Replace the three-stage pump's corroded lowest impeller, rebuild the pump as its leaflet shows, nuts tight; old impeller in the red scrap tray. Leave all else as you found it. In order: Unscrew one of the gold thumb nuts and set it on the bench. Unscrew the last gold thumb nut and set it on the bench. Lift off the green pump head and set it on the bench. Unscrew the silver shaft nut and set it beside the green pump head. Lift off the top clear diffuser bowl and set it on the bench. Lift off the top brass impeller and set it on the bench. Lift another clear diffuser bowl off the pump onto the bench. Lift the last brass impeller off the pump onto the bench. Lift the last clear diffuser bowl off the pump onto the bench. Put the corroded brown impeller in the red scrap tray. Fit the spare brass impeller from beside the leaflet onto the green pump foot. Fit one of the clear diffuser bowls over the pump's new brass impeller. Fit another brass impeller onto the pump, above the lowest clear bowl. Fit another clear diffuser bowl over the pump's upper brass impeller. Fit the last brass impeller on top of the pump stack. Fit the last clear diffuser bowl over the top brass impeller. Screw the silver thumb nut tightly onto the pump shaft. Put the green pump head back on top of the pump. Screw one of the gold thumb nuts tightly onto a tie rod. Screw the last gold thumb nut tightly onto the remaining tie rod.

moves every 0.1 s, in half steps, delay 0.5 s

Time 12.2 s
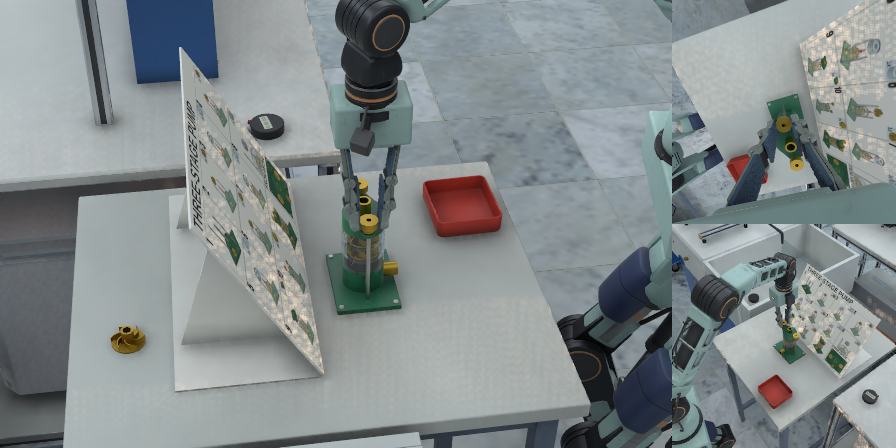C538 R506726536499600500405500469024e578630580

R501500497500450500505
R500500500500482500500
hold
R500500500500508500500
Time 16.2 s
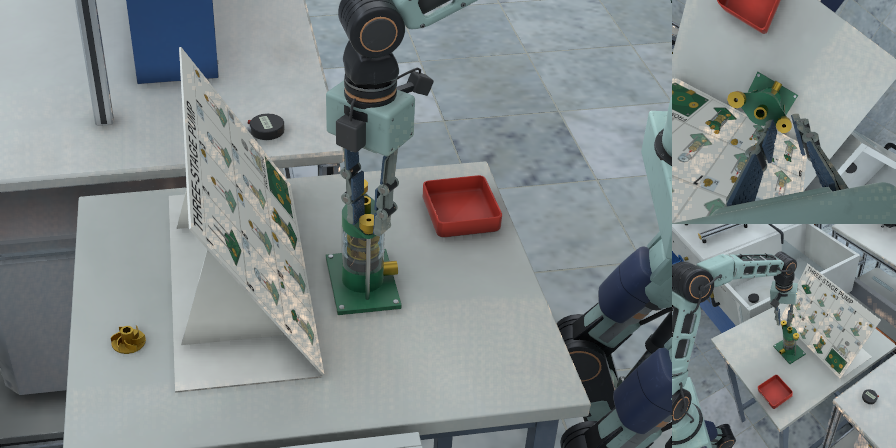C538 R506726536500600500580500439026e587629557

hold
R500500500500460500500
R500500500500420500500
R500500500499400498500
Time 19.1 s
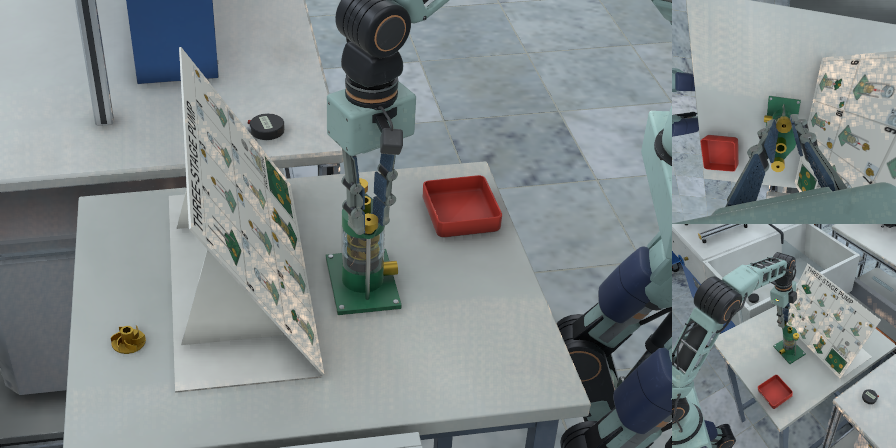C538 R506726536499600500426500432025e577631583

hold
R500502500500506500500
R500500500500538500500
R500500500500572500500
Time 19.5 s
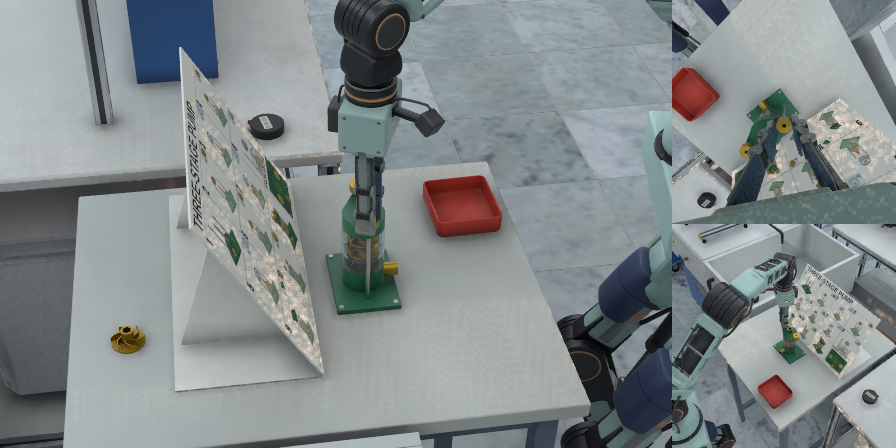C538 R506726536500600500485500401029e574632586

R500500500500592500500
R501500502500600500500
R501500502500602500500
R500500500500604500500
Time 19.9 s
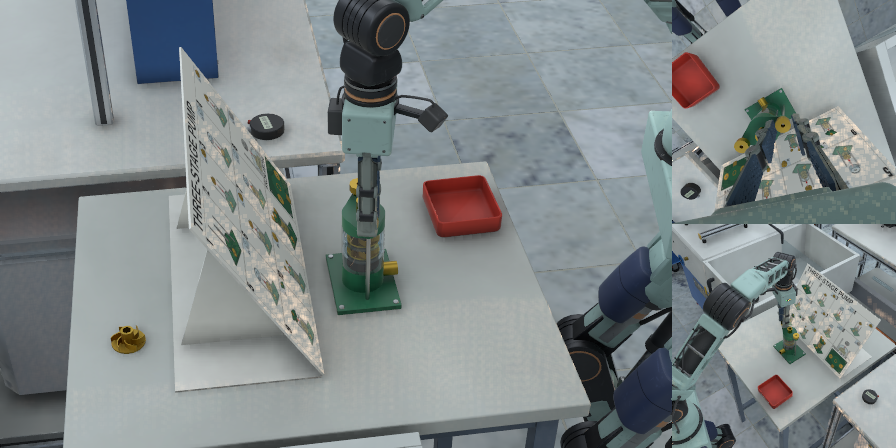C538 R506726536500600500483500401030e575632586

R500500500500604500500
R500500500502604499500
R500500500502604499500
R500500500500602500500
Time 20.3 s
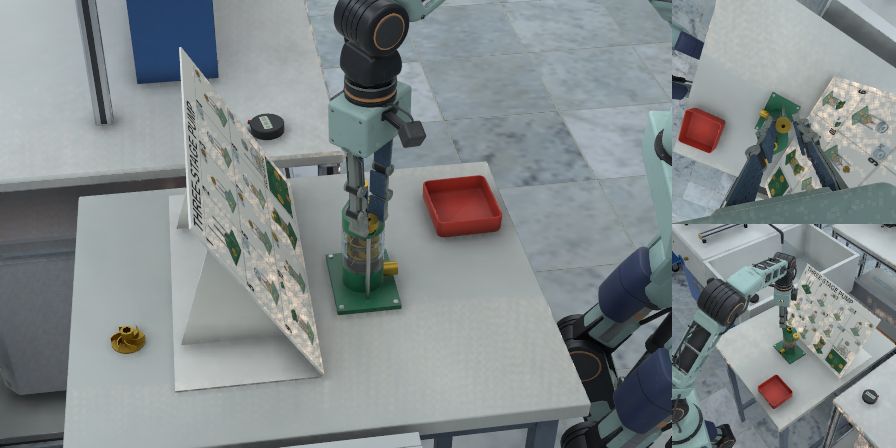C538 R506726536500600500424500436030e577630581

R500500500501604502500
R500500500500604500500
R500500500500602500500
R499500503502604499500
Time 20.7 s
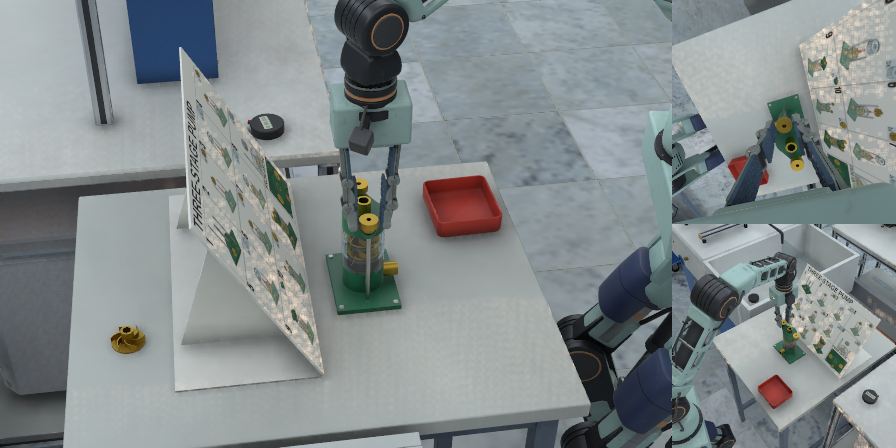C538 R506726536500600500400500509030e579629576

R500500500502604499500
R499500498500604500500
R500500500500602500500
R501500502500602500500
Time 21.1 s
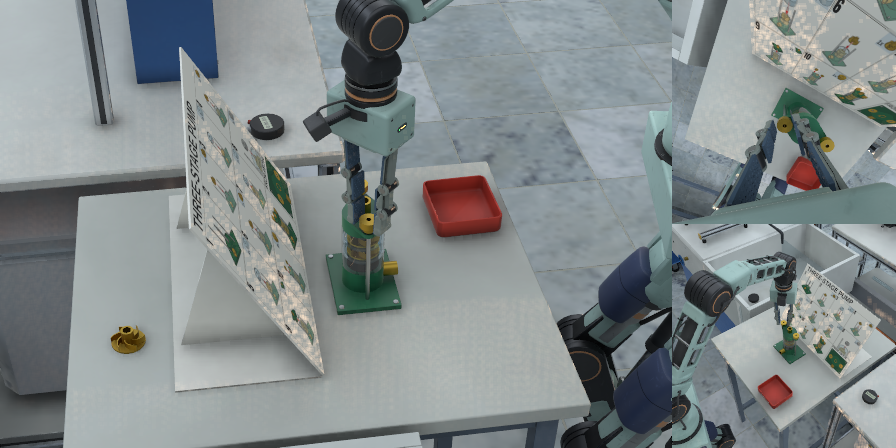C538 R506726536500600500436500577030e581628572

R500500500501604502500
R500500500503602501500
R500500500502596499500
R500500500500580500500
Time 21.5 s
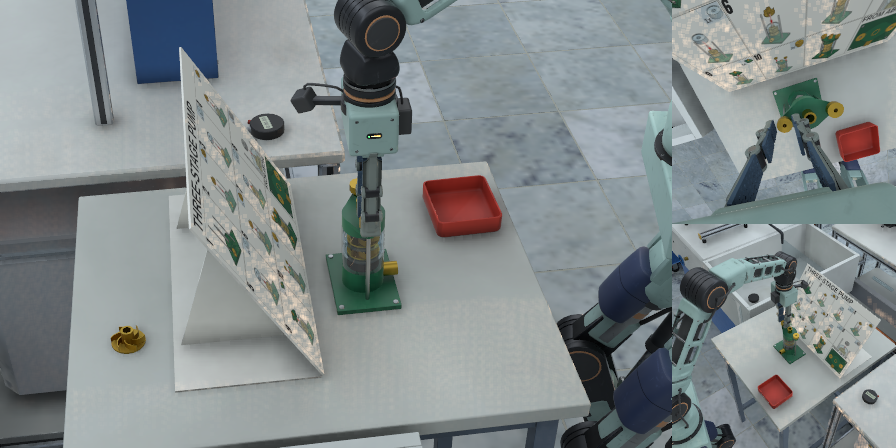C538 R506726536500600500509500600030e583628568

R500500500500546500500
R500500500500516500500
hold
R501500502500500500484
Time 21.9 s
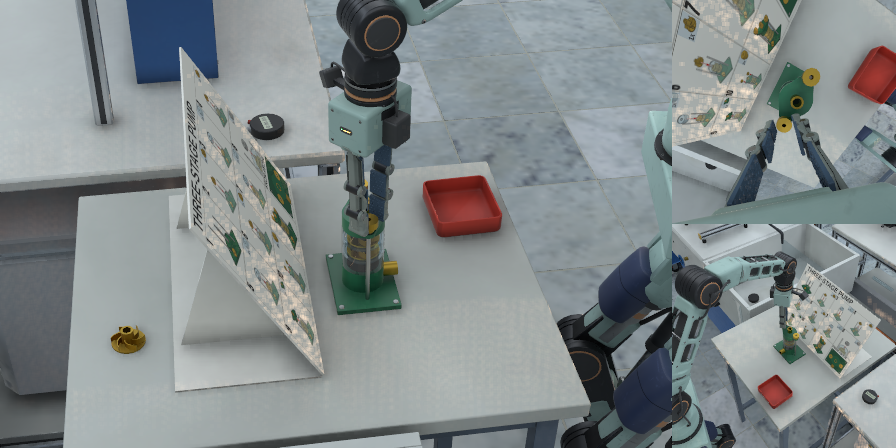C538 R506726536500600500577500564030e585628564

hold
R500500500
hold
hold
